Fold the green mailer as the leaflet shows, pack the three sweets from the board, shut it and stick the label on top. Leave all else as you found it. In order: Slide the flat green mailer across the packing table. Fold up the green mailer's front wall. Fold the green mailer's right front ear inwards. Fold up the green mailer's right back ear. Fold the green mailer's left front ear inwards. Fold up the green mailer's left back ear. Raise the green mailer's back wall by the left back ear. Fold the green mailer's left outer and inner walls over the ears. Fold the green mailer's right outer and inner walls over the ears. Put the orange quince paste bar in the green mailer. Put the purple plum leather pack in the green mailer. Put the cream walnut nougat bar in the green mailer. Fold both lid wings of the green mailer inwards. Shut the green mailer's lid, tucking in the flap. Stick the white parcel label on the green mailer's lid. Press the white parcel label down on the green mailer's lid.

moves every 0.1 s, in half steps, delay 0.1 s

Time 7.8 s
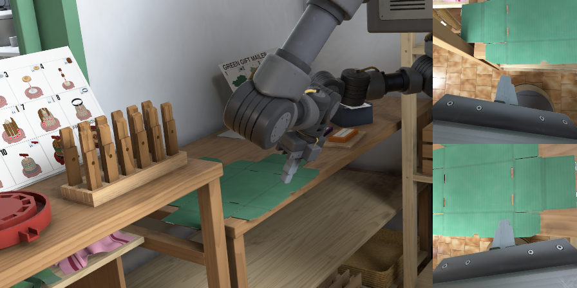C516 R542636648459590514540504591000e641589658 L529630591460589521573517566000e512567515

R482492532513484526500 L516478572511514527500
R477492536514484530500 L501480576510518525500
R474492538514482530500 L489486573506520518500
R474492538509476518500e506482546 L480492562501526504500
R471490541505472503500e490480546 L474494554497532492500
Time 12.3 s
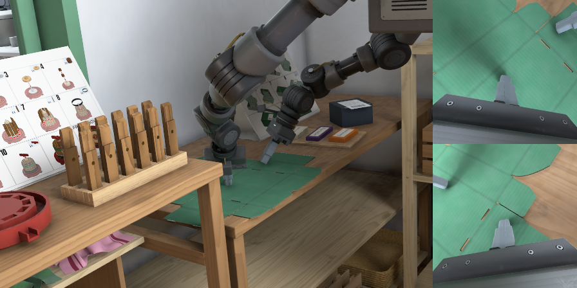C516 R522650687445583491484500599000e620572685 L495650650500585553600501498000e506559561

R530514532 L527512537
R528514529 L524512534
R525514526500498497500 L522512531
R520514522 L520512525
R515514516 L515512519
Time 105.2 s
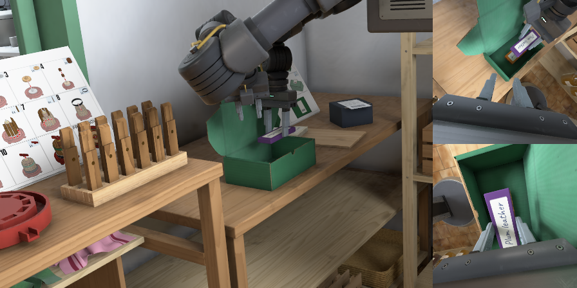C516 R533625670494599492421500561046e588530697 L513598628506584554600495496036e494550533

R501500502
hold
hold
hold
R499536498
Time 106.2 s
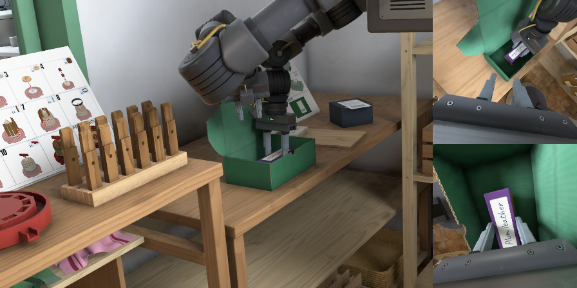C516 R531643668494599492421500561046e586540687 L514598628506584554600495496036e494550533

R500516500
hold
R500500500
hold
R500500500500500500516
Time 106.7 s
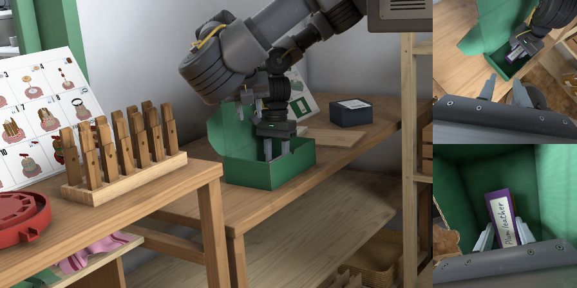C516 R531646668494599492421500561046e585543684 L514598628506584554600495496036e494550533

hold
hold
hold
R500492500
R500458500
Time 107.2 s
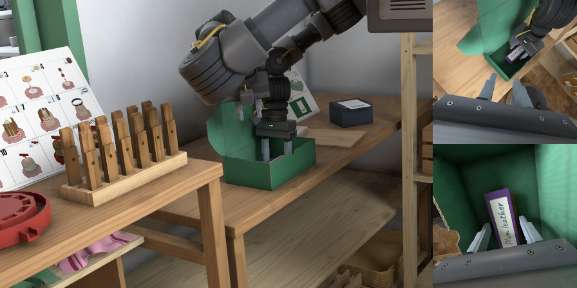C516 R531646668494599492421500561062e585543684 L514598628506584554600495496036e494550533

R501418502
R509400511e513440561
R519406521500500500506e517440560
R532418541505496496500
R546434558509492493500
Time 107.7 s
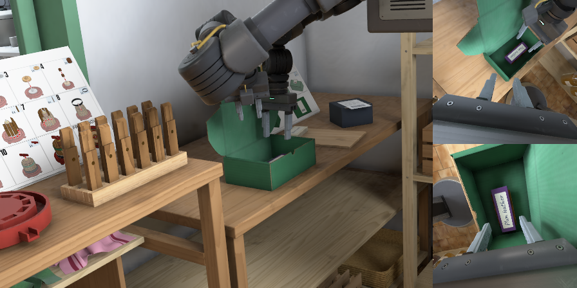C516 R533625671493599493421499561062e588531696 L514598628506584554600495496036e494550533

R555446569511492491500
R559456571509492493500
R560458572509492493500e538448549
R560456575509492493500e536438545
R558456574509492493500e534434540
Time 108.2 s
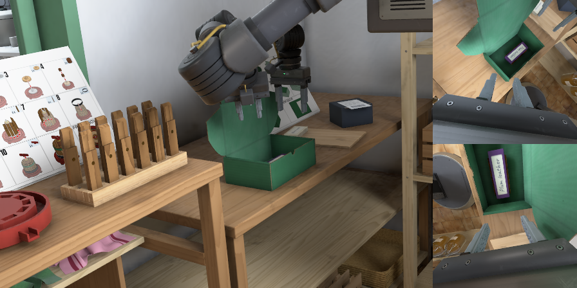C516 R548611690500600502416499555068e598519710 L514598628506584554600495496036e494550533

R559460571509492493500e536438535
R558458574511492491500e538446531
R558460574511492491500e548466531
R552464582509492493500
R541476587509492493500
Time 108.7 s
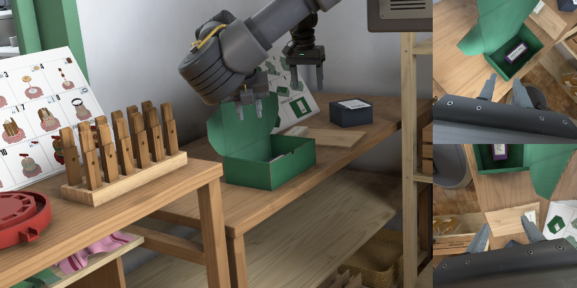C516 R564600710506599512412499548068e608505720 L513598628506584554600495496036e494550533

R516498592
R495520593
R480534590
R471540589
R468542589
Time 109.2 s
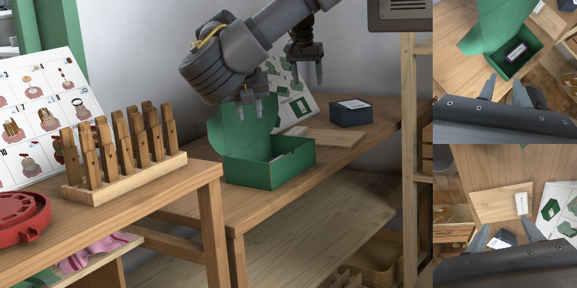C516 R565603734508599514411501546068e613505722 L514598628506584554600495496036e494550533

R469542583
R478526553
hold
R498500501503500500500
R502500499
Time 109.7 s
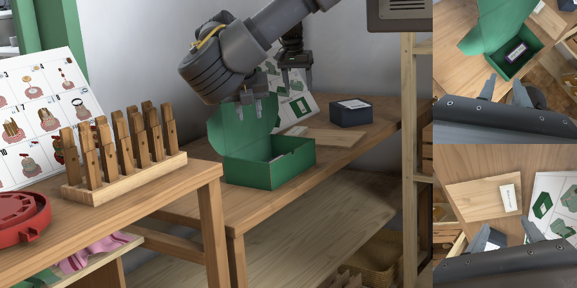C516 R560610748508599515411501545068e603512716 L513598628506584554600495496036e494550533

R500502497
R499510498e501504502 L500508500e496502501
R500522500e501518502 L500522500e496516501
R500534500e501534502 L500536500e498534501
R500546500e500546500 L500546500e503546500
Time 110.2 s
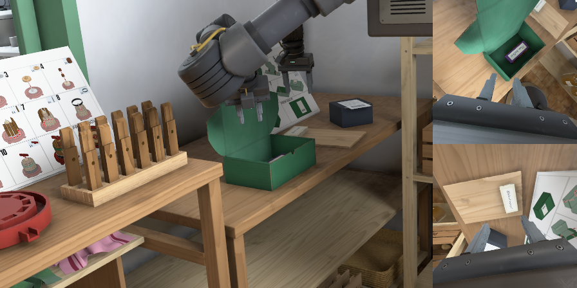C516 R560613748508598516411500546068e603514716 L514601628506584554600495496036e494551533

R498556501e498552497 L500554500e506552498
R498554501e498550497 L498552501e504548499
R499546498e500546500 L500546500e500544500
R499540498e501542502 L500542500e498542501
R502544499e501544502 L500546497e500546500
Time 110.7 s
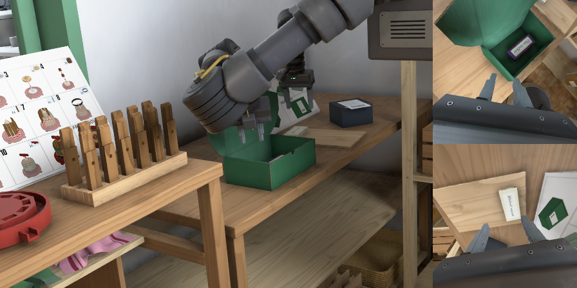C516 R560627748508598515411500546068e603527715 L514615628506584554600495496036e495564532

R500544500e501544502 L499544498e500544500
R500544500e501544502 L500544500e501544502
R500538500e502540503 L500538500e498540504
R500526500e504530505 L500526500e495532504
R500510500 L500510500
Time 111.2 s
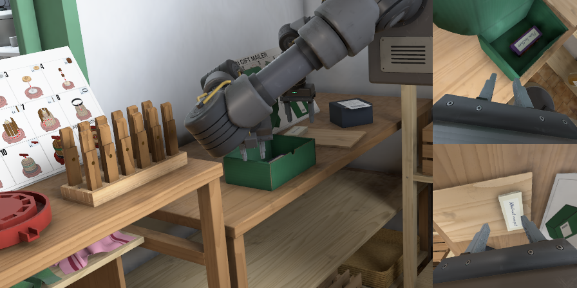C516 R560638748508598515411500546068e603539715 L514627628506584554600495496036e494576532

hold
hold
R488516514
R475530527 L500500500
R478534520
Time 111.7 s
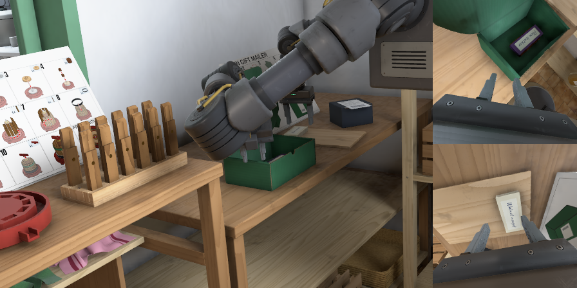C516 R558640750508599515411500546068e601542714 L514627628506584554600495496036e494578533

R489528509501500502500
R497526502
R501526502
R500518500
hold
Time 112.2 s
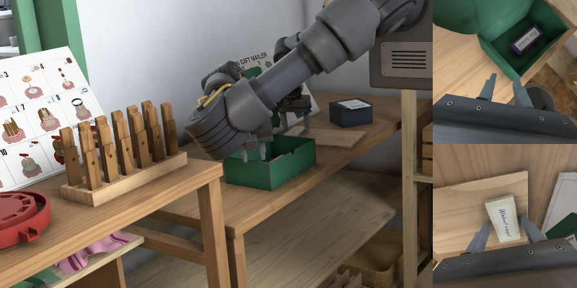C516 R556648752507599515411500546068e593552705 L514627628506584554600495496036e494578533

hold
R500498500500500500497
hold
hold
R500500500500500500497
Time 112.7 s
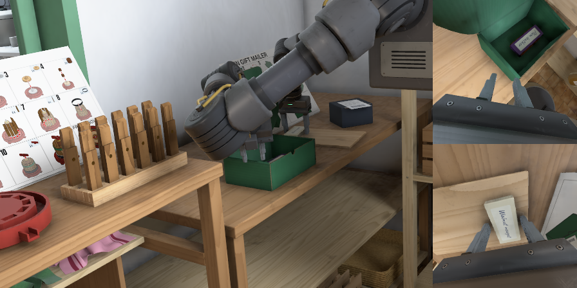C516 R556648752507599515411500546065e593552704 L514627628506584554600495496036e494578533

hold
R500500500500500500497
hold
R500500500500500500497
hold
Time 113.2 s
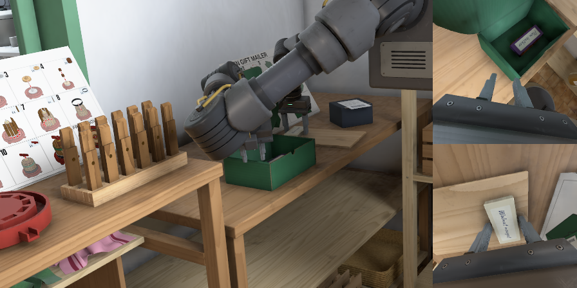C516 R556648752507599515411500546056e593553704 L514627628506584554600495496036e494578533

R500500500500500500497
hold
R502500499500500500497
hold
R500500500500500500497
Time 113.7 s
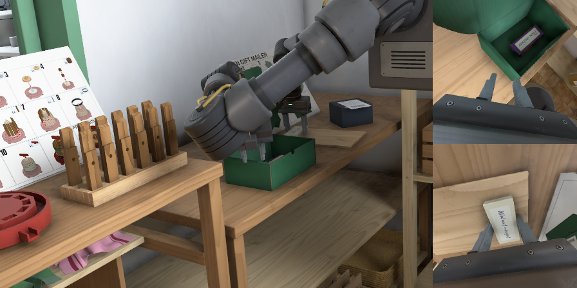C516 R556648752507599515411500546050e593553704 L513627628506584554600495496036e494578533

hold
hold
R503496498
R511476489
R520450477
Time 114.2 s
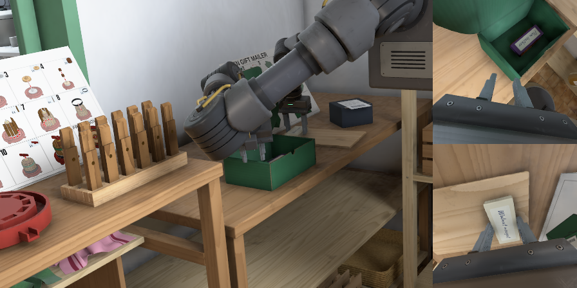C516 R556648751508599515411500546049e593552705 L513627628506584554600495496036e494578533

R525438455500504500500
R529444434500506500500
R531448420500506500500
R531450414499508498500e542462528
R532452411497508500500e525450519
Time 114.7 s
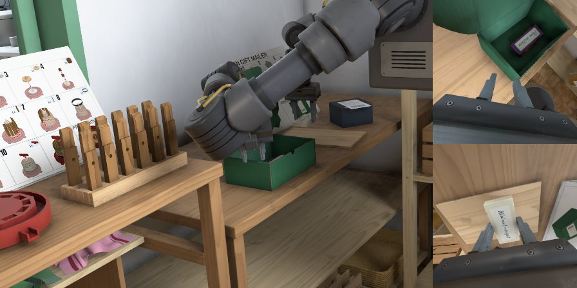C516 R563633736508598516413499549049e610538720 L513627628506584554600495496036e494578532

R528456409497508500500e505444509
R511464404499508498500e482452494
R487476403499508498500e454462478 Le500500500
R461488409499506498500e436480464
R445498414499506498500e424494453
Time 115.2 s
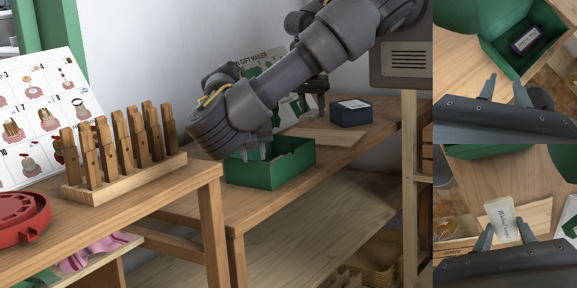C516 R565624712508598515417499555049e609526721 L514627628506584554600495496036e494578533

R437500414e417492440
R436500418499504498500e418492435
R436500418499504498500e426502439
R435500418498504501500e434504435
R437504417498504501500e433496425
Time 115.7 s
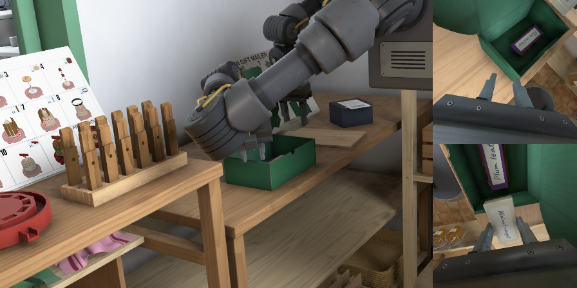C516 R548624690510598514419500558049e589524705 L513627628506584554600495496036e494578533

R435502418500504500500e433494418
R437500420500504500500
R439500423
R463502450500502500500
hold
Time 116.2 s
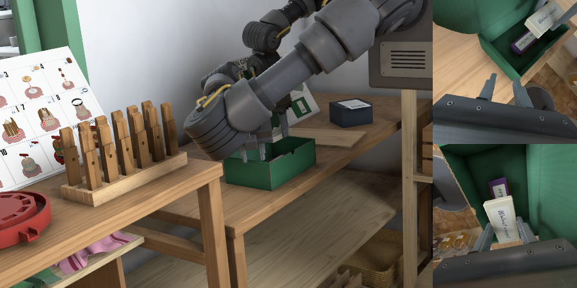C516 R533625670511599513421500561049e572525685 L513627628506584554600495496036e494578532

R501498502
hold
hold
hold
R500530500
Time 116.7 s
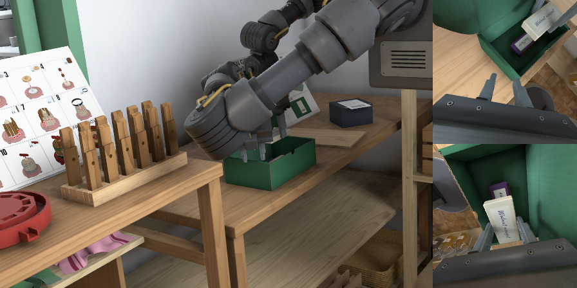C516 R531624668511599513421500561049e571526682 L514627628506584554600495496036e494578532

R500560500
R502570499
R500560500501500502500
R502546499
R500528500
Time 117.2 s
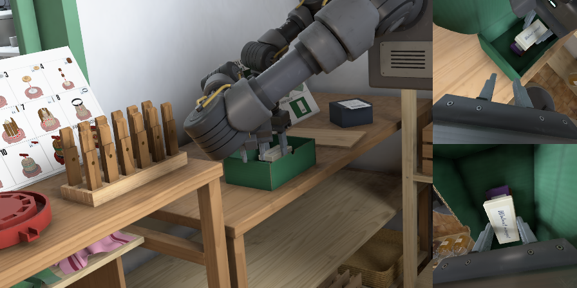C516 R531639668511598514421500561049e570536679 L513627628506584554600495496036e494578532

R500512500
hold
hold
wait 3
R501498502
hold
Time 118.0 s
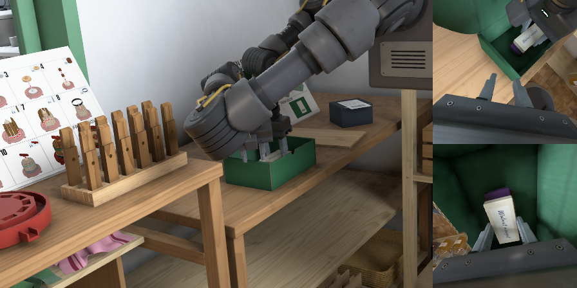C516 R531642668510599514421500561049e570539679 L513627628506584554600495496036e494578532

hold
hold
R500500500500500500516
hold
hold
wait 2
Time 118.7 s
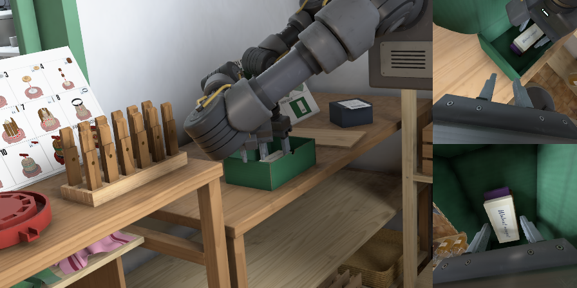C516 R531642668510599514421500561065e570539679 L513627628506584554600495496036e494578532

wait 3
R502498499 L500496500
R502488499e499484498 L500488500e500488503
R500476500e499470498 L500476500e501476502
R500464500e499462498 L502464499e501464502
R500454500e501456502 L502456499e498458501
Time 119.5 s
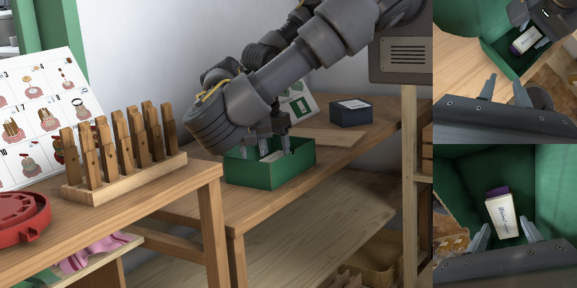C516 R531638668510599514421500561065e570536679 L513623628506584554600495496036e494575533

R500448500e501452504 L500450500e495454504
R501456502e501458502 L500456500e498458504
R501462502e500462500 L500462500e501462502
R500460500e500460500 L500460500e501460502
R500458500e500458500 L502458499e500458503
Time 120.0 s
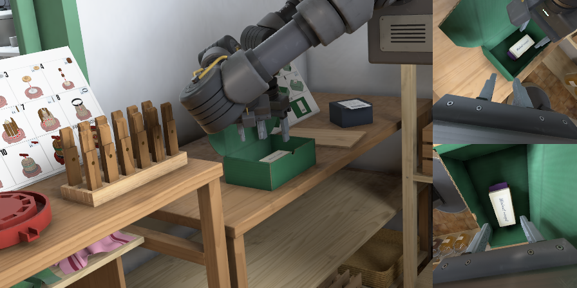C516 R531626668510598514421500561065e570524679 L513611628506584554600495496036e493564533

R500460500e500462500 L503460500e501460502
R500460500e500460500 L501460502e501458502
R500460500e500458500 L500460500e500458500
R500462500e500460500 L500462500e500460500
R502462499e500462500 L500462500e501462502
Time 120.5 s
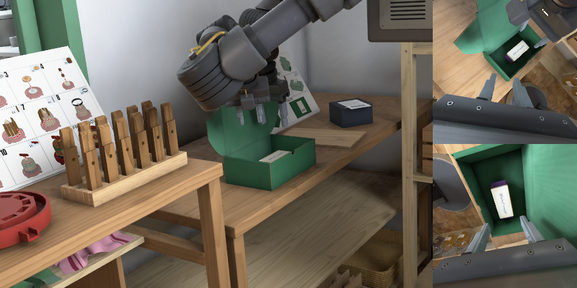C516 R531615668510599514421499561065e570513679 L514600628506584554600495496036e493553533

R502460499e500460500 L500458500e501460502
R500458500e500458500 L500458500e500458500
R500458500e500460500 L502460499e500460500
R500462500e500462500 L500464500e500462500
R500466500e500464500 L500466500e503464500
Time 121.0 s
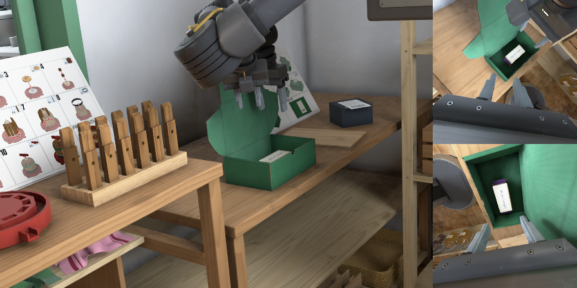C516 R531605668510599514421500561065e570502679 L514590628506584554600495496036e493542533

R500472500e500468497 L500470500e506466498
R501484502e500482497 L500482500e506478498
hold
hold
hold
